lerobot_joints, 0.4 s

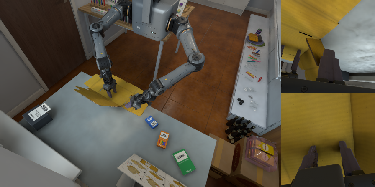R joints 82 6 -99 58 -70 3 54, 569 -7 787, 0 15 -99, 100 -2 0, 46. L joints 81 44 -100 78 -36 19 62, 630 172 835, 26 -62 -74, 93 38 1, 0. Torso joints 346. Base. Camera 1094 488 1705, -55 -27 -79, -50 86 6
{"right_j1.pos": 81.7, "right_j2.pos": 5.8, "right_j3.pos": -99.1, "right_j4.pos": 58.2, "right_j5.pos": -70.4, "right_j6.pos": 3.3, "right_j7.pos": 54.3, "right_grip.pos": 49, "left_j1.pos": 80.7, "left_j2.pos": 43.8, "left_j3.pos": -99.9, "left_j4.pos": 77.7, "left_j5.pos": -36.4, "left_j6.pos": 19.0, "left_j7.pos": 61.5, "left_grip.pos": 0, "t1.pos": 345.7, "forward.pos": 0.0, "left.pos": 0.0, "turn_left.pos": 0.0}

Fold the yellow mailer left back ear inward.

{"right_j1.pos": 81.0, "right_j2.pos": 5.8, "right_j3.pos": -99.3, "right_j4.pos": 57.9, "right_j5.pos": -69.5, "right_j6.pos": 3.2, "right_j7.pos": 54.0, "right_grip.pos": 49, "left_j1.pos": 79.5, "left_j2.pos": 38.9, "left_j3.pos": -97.3, "left_j4.pos": 80.8, "left_j5.pos": -37.0, "left_j6.pos": 12.5, "left_j7.pos": 66.1, "left_grip.pos": 0, "t1.pos": 345.2, "forward.pos": 0.0, "left.pos": 0.0, "turn_left.pos": 0.0}
